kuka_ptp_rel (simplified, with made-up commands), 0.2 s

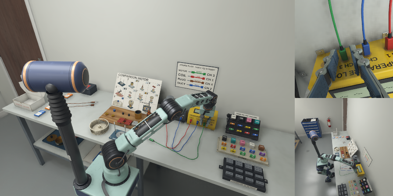R joints 44 55 21 51 -10 62 -30, 640 -382 61, 26 0 -96, 1 100 0, 29. Torso joints 283. Base. Camera -459 -379 909, 79 32 -53, 38 -92 0

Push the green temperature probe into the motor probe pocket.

PTP_REL {A1 0.96, A2 -3.27, A3 0.52, A4 3.31, A5 0.46, A6 0.08, A7 -0.54}
